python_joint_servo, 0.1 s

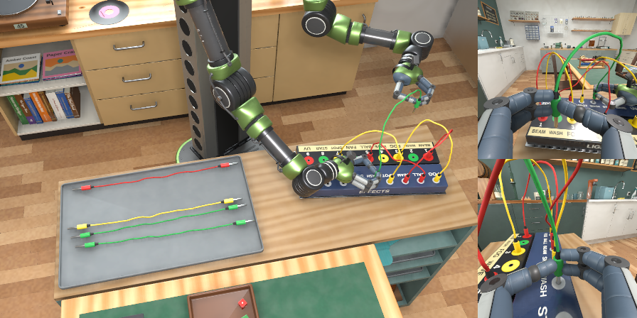R joints -8 21 47 85 -77 -20, 646 52 86, 67 73 -15, 74 -67 8, 4, tips 0 -9 125, 12 11 130, -12 12 130. L joints 33 4 88 82 -105 0, 575 265 195, 85 -52 -12, -53 -84 -8, 4, tips 0 8 125, 12 -12 130, -12 -13 130. Torso joints 636. Base. Camera 1020 -772 1269, -47 36 -81, 61 79 0
right.servo_j([-0.134, 0.365, 0.813, 1.480, -1.351, -0.341])
right.gripper.move(0.004)
right.move_thumb(0.000, -0.009, 0.125)
right.move_index(0.012, 0.011, 0.130)
right.move_middle(-0.012, 0.012, 0.130)
left.servo_j([0.571, 0.067, 1.536, 1.427, -1.829, 0.005])
left.gripper.move(0.004)
left.move_thumb(0.000, 0.008, 0.125)
left.move_index(0.012, -0.012, 0.130)
left.move_middle(-0.012, -0.013, 0.130)
torso.move(0.636)
base.move(0.000, 0.000, 0.000)

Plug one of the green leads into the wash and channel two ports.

right.servo_j([-0.133, 0.402, 0.711, 1.494, -1.346, -0.409])
right.gripper.move(0.000)
right.move_thumb(0.000, 0.006, 0.114)
right.move_index(0.012, -0.005, 0.119)
right.move_middle(-0.012, -0.004, 0.119)
left.servo_j([0.570, 0.067, 1.535, 1.427, -1.828, 0.005])
left.gripper.move(0.000)
left.move_thumb(0.000, -0.008, 0.113)
left.move_index(0.012, 0.004, 0.120)
left.move_middle(-0.012, 0.003, 0.120)
